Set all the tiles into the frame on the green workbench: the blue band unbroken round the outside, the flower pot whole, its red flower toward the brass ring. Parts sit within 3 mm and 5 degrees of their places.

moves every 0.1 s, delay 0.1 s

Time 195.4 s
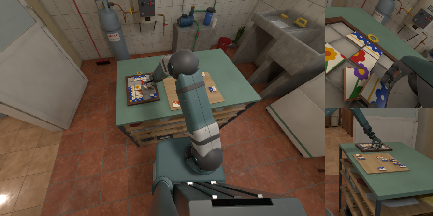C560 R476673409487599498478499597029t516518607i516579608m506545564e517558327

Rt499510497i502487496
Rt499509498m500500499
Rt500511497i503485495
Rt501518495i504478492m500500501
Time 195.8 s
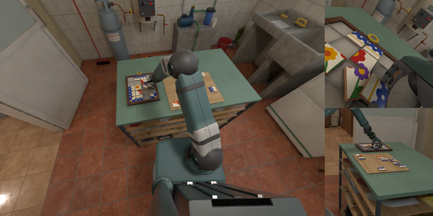C560 R476673409487599498478499597029t516518606i516579608m506545563e517558327

R500505500t501522493i504475490
R500500499
R499496498500498499500
Rt501522492m500500499
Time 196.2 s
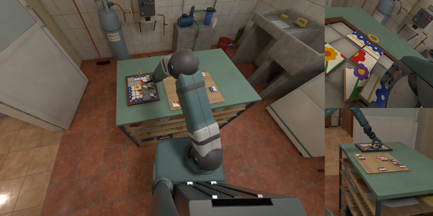C560 R476673408487599497477500597028t516518608i516579608m506545564e517557327

hold
R501503500
R500506501
R500507500
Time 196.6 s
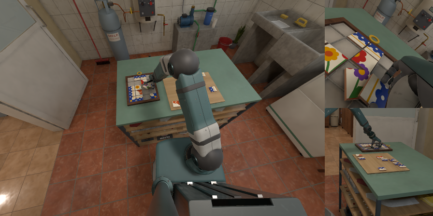C560 R476673408488599498476499597028t516518608i516579608m506545563e517557326

R501508500t501521492i504477491
R501508500t500517494i503481494
Rt500514495i503483495
Rt499512496i502485496
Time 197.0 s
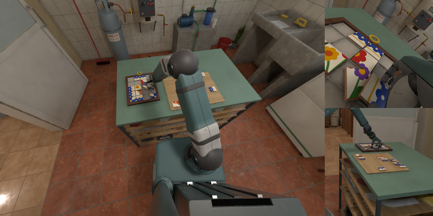C560 R476673409488599498476499597028t516518607i516579608m506545563e516558327

Rt499510497i502486496
Rt499509497i501487496
Rt500509498
Rt500511498i502485496
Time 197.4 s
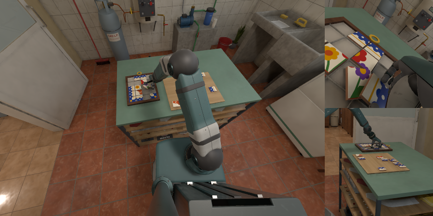C560 R476673409488599498476499597028t515518606i516579608m506545563e516558327

Rt501518495i504478492m500500501
Rt501521494i504475490
R500501499499502501500t502522494i504475490
R500496499499504502500
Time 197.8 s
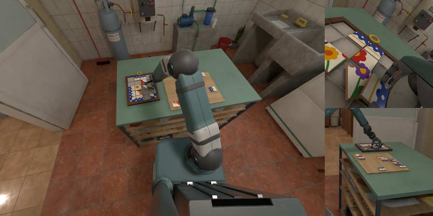C560 R476673409488599498476499597028t516518607i516579608m506545563e516558327

R500497500499503502500t501522492m500500499
R501499500
R501503500
R501506500
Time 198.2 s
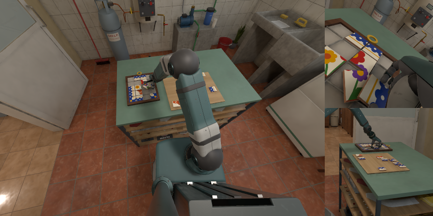C560 R476672408485599497480500598028t515518608i517578608m506545563e517557326

R500507499
R500508500t502521492i503477491
Rt502517494i502481494
R501508500t501514495i501483495
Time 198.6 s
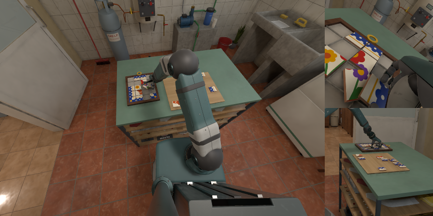C560 R476673409485599497480500598028t515518608i517579608m506545563e516558327

Rt501512496i501485496
Rt500510497i501486496
Rt500509498i501486496
Ri501487496
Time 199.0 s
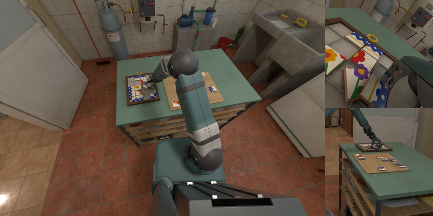C560 R476673409485599497480500598028t516518606i516579608m506545563e517558327

Rt500506499i501490498
R500506499t501502500i501497500
Rt500499500i500501502
Rt500498501i500502504
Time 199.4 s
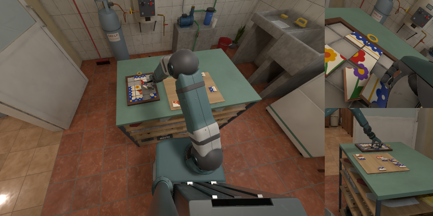C560 R476673409485599498480499598029t516518606i516579608m506545563e517558327

R500505499
Rt500499500
hold
R500499500
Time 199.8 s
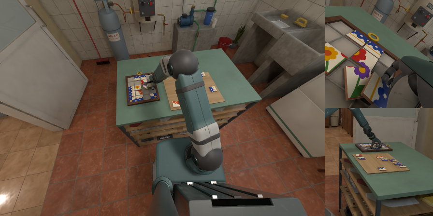C560 R476674408485599497480500598032t516516607i516582612m506545563e517558327

R500497500
R500491500
R500487500
R499489501500499499500i500499500
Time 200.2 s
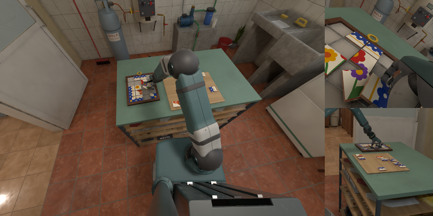C560 R476671408485599497480500598032t516516607i516582612m506545563e517556326

R498494501500498499500t500499501m500500501
Rt500498502i500498498m500499505
Rm500499506
Rm500500506
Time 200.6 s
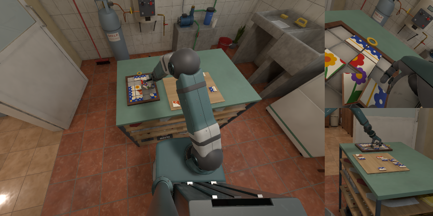C560 R475670408486599497478500598032t516515608i516580611m506544567e517556325

Ri499500499m500500506
Rm500500505
R501502500500499499500m500500504
R501504501500498498500
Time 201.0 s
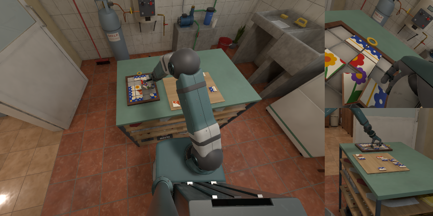C560 R476670408487599497477500597032t516514609i515579610m506544573e517556326

R501506501
R500507500
R500505500
R500503500
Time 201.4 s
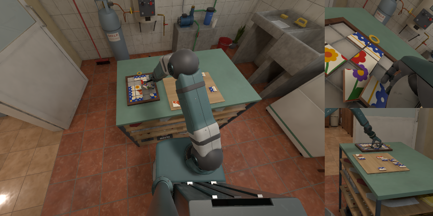C560 R476673409488599497476501597032t516514609i515579610m506544574e517558327

hold
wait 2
Rt500506499i501494499m500500499
Rt500501499i500499499m500499500
Rt500503499i500497499m500500499
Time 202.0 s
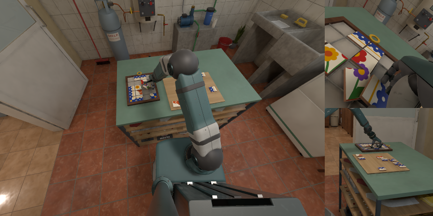C560 R476673409488599497476500597029t516516608i516578609m506544574e517558327

R500500500m500500498
hold
Rm500500498
Rm500500498
R499500500500501501500
hold
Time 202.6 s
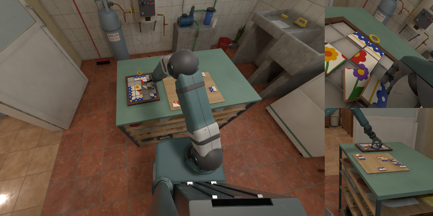C560 R476673409488599497476500597029t516516608i516578609m506544571e517558327

hold
hold
hold
R499501500500501501500
hold
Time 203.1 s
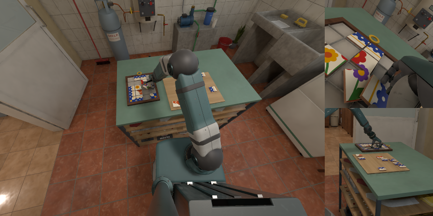C560 R475673409487599497478500597029t516516608i516578609m506544570e516558327

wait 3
Rt500501500i500499500
R500500500t500501500i500499500
R500499500t500499501i500500501
R500498500
R500496500
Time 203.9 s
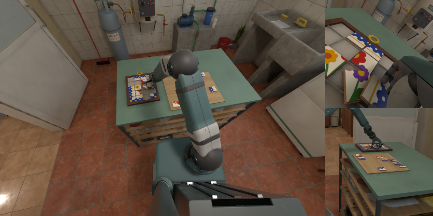C560 R475673409486599497478500598030t515516608i516578609m506544570e517558327

R500493500
R501492500i500501500m500500502
R501494500t500499500m500500503
Ri500502500m500500503
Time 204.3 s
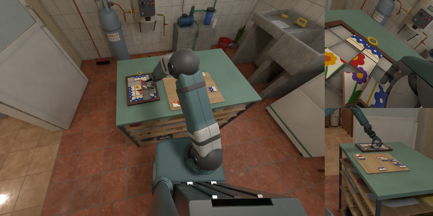C560 R475670409486599497478500598030t515515609i516578610m506544571e517556326

Rt500499500m500500502
hold
hold
R499502500
R499505500500499500500
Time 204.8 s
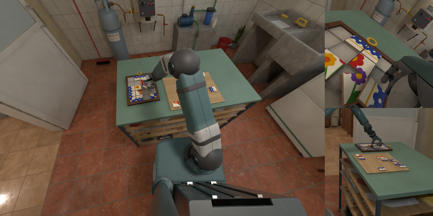C560 R475670409486599497478500598032t516514609i516580610m506544574e517556326

R499507500
R500507500
R500505500500500500500
hold
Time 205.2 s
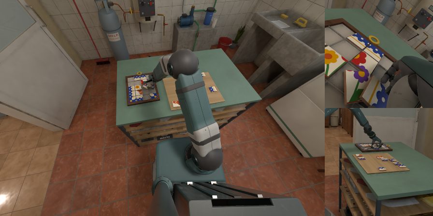C560 R475673409487599497477500597032t516514609i516580610m506544574e516558327

hold
Ri500499500
Rt500504499i500495499m500500499
Rt500501499i500499500m500500501
Rt500504499i500497499m500500499
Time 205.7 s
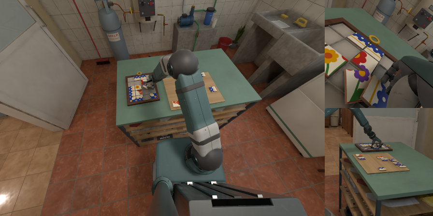C560 R475673409487599497477500597030t515515608i516578609m506544573e516558327

Rt500503500m500500498
Rt500503500
Rm500500498
R501501500
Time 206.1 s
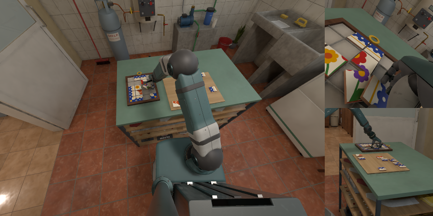C560 R475673409487599497477500597029t515516608i516578609m506544572e516558327

R501501499m500500499
Rm500500499
hold
hold
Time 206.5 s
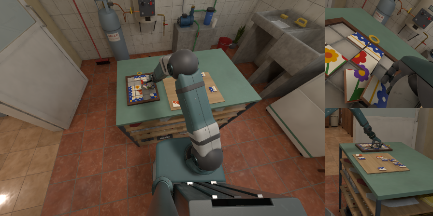C560 R476673408487599497477500597029t515516608i516578609m506544570e517558327

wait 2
R501500500t500501500i500499500
Rt500499500i500499500
R501499500i500500501
R500498500
R500496500
R500493500
R500492500i500501500m500500501
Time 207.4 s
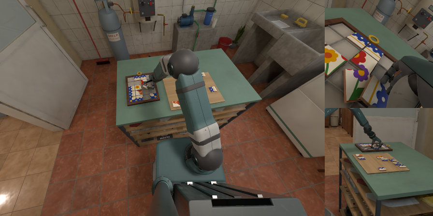C560 R476672408487599497477500597030t515515608i516578610m506544570e517557326

R500494500t500499500m500500503
hold
Ri500501500m500500503
hold
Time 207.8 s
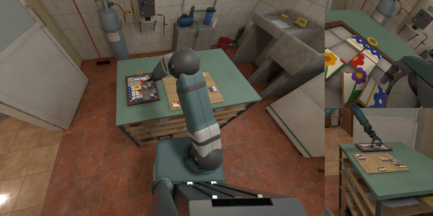C560 R476670408487599497477500597031t515515608i516579610m506543574e517556325

hold
R500500501499500500500
R501499501498500499500
R503500502498500498500t500499500
R504501502498499498500
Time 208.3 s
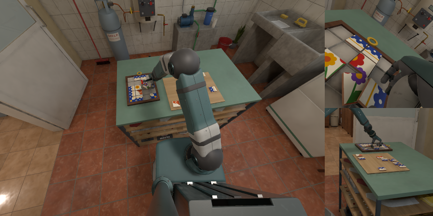C560 R476670409488599496477502597032t515515608i516579610m506543574e517556326

R502503501498499498500
R500505500
R499507500
R499507500
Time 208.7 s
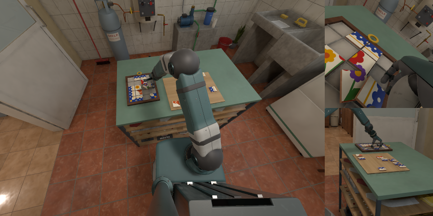C560 R477671409490599493476504597032t516514608i516579610m506543574e517558327

R499505499
R499502499
hold
Rt501505498i501495498
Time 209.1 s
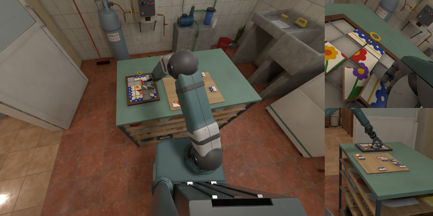C560 R476673409490599493476504597033t516514608i516580610m506543574e517558327

hold
Rt501505498i500500499
Rt500503500i500498500
Ri500497500m500500498
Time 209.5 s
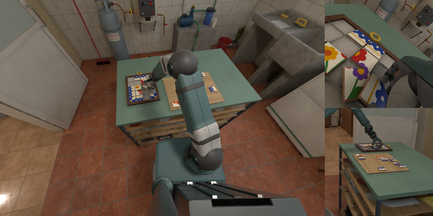C560 R476673409490599493476504597029t516517607i516578608m506543574e517558327

Rt500503499i501495498m500500497
Rt500504499
Ri501495498m500500498
Rt500505499
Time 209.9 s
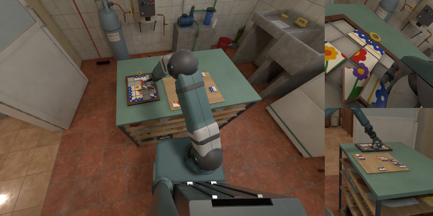C560 R476673409490599493476504597029t516517607i516578608m506544571e517558327

Ri501494498m500500499
Rt500507498i501492498m500500499
hold
R500499500t500508498i501491498m500500498
R500498500t500509498
R500497500i501490497
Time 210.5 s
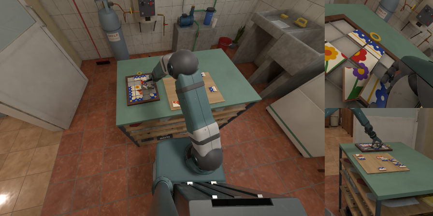C560 R476673409490599493476504597028t516517607i516578608m506544569e517558327

R500496500t500510497i501489497
R500496500501501501500
R500496499502502502500t500511497i502488497m500500499
R500496499503502503500t500511497i502487496
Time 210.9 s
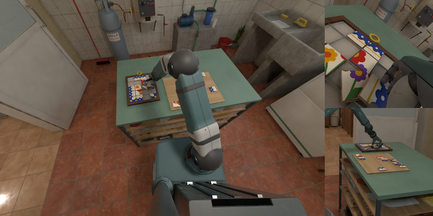C560 R476672409489599494477504597028t517517607i516578608m506544568e517557327

Rt500512496
R499499500501501501500i502486495
hold
Rt499514496i502484495m500500499
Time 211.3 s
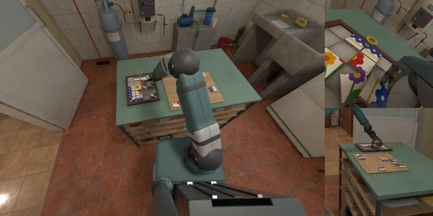C560 R476671409486599497479500598028t517518608i516578608m506544568e517556326

hold
Rt500515495i503483494
R501501499501499499500
R502502499501498499500
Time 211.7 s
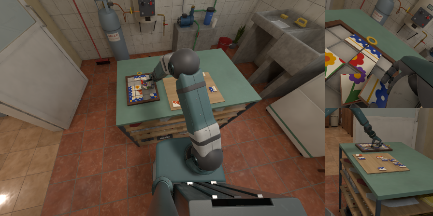C560 R476671409486599497479500598028t516518608i516578608m506544567e517556326

R502506499t500517494i502482493m500501499
R501510500500499499500
R500510500t500518494i503480493m500501499
R500507500
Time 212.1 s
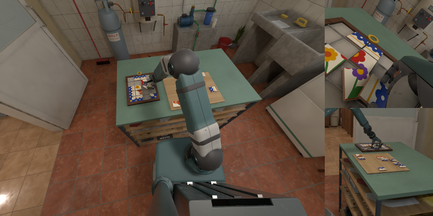C560 R476673409488599497477500597028t516518608i516579608m506545566e517558327

Rt500517494i503481493m500500498
Rt500515495i502483494
Rt500513496i502485495m500500498
Rt499511497i502486496
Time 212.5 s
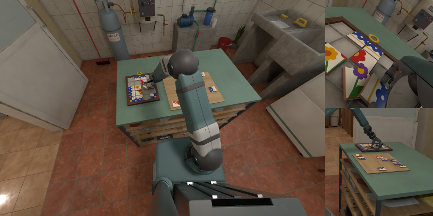C560 R476673409487599498477500597028t517518607i516579608m506545564e516558327

Rt499510497i502487496
Rt499509498
Rt500511497i503485495
Rt501519495i504478492
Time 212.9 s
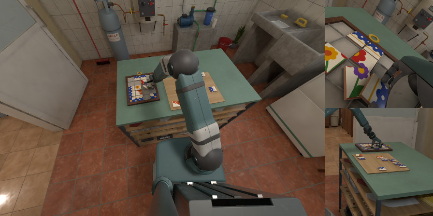C560 R476673409487599497477500597029t516518607i516579608m506545563e517558327

R500505499t501522493i504476490
R499500499i504475490
R499496498
R499497499500501501500
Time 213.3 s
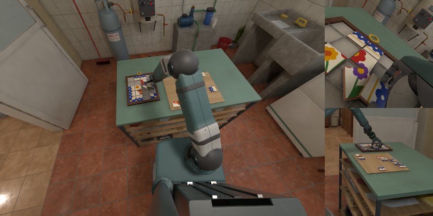C560 R476673408488599497477500597028t517518608i517579608m506545563e517558327

R500499499
R501503500500500500500
R501506500t501523491m500500499
R500508500
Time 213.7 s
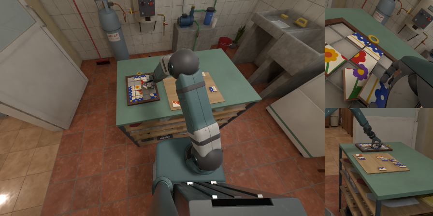C560 R476673408487599497477500597028t517518608i517578608m506545563e517557326

R500508499t500521491i502478491
Rt500517493i502481493
Rt500514495i502483495
R501508500t500511496i502485496
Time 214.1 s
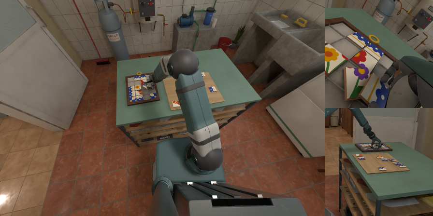C560 R476673408487599498477499597028t516519607i517579608m506545562e516558327

Rt500510497i501486496
Rt500508498
Ri501487497
Rt500510498i502485496m500500501
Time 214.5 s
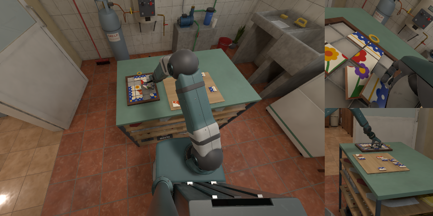C560 R476673408487599498477499597028t516519606i516580608m506545562e516558327

Rt501517495i503478492
R500505499t501521493i504475490
R501500499499501501500t501522493
R501495499499503501500
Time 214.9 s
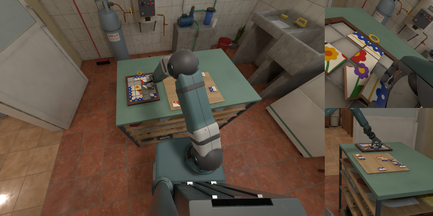C560 R476673408486599497478500598028t516519607i518580608m506545563e517557327

R501496500499502501500
R501499500
R501504500
R500506500
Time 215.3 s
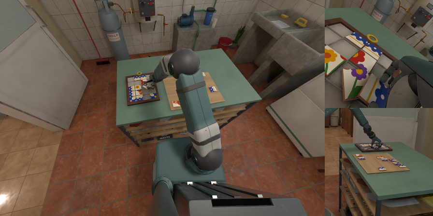C560 R476673408485599497480500598028t516519608i518579608m506545563e517557326

R500506500
R500508500500500500500t502520492i502477491m500500499
Rt501516494i500481493
Rt501513495i500483495
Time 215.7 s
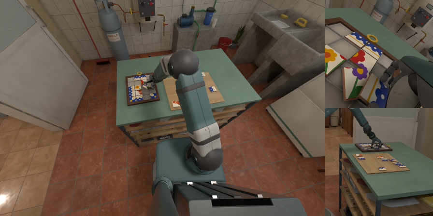C560 R476673408485599497480499598028t516519607i518579608m506545563e516558327

Rt501511496i500485496
Rt501509497i502486496
R501506499t501508498i502487497
Rt500507498
Ri501488497
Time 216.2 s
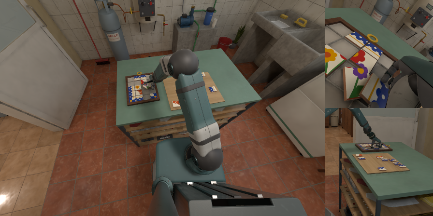C560 R476673408485599498480499598028t517519606i516580608m506545562e517558327

hold
Rt500503499i500494499
Rt501500500i501500500
Rt500498501i500502504
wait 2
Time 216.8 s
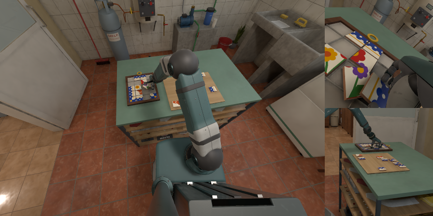C560 R476674408485599497480500598031t517517607i516583611m506545562e517558327

hold
R500499499
R500498500
R500494500
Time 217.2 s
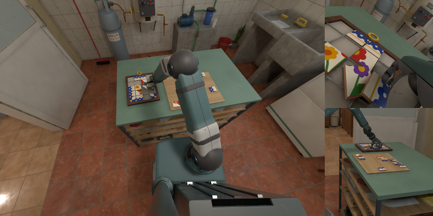C560 R476674408485599497480500598032t517517607i516583612m506545562e517558327

R500489500i500498500
R499488501500499500500
R498491502500498499500t499498501i500499499m500500501
R498496502t499498502i500498498m500499506
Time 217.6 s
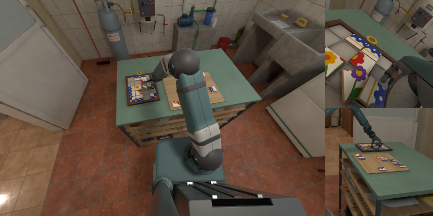C560 R476670408486599497478500598031t516516607i516581611m506545563e517556326

Rt499498501m500500507
Rm500500506
Rt500499500m500500506
Rm500499505
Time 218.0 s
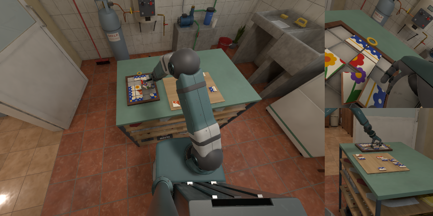C560 R476670408486599497478500598032t516514608i516580610m506544571e517556326

R500501500501498499500
R500503499501495497500
R500505499501495496500
R500507500
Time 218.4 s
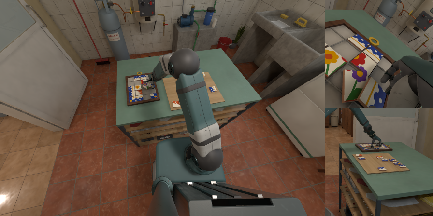C560 R476671408490599497473500596032t516514609i516580610m506543574e517557326

R500506500
R500504500500500500500
hold
hold
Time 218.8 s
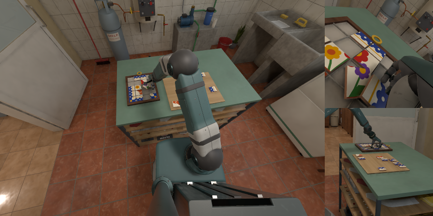C560 R476673408491600497473500596032t516514609i516580610m506543574e516558327

Rt500501500
Rt500505499i500495499m500500499
Rt501510498i501490497m500500497
Rt501512498i502488497
Rt501508499i501492498m500500497
Rt500509498i501491497m500500497
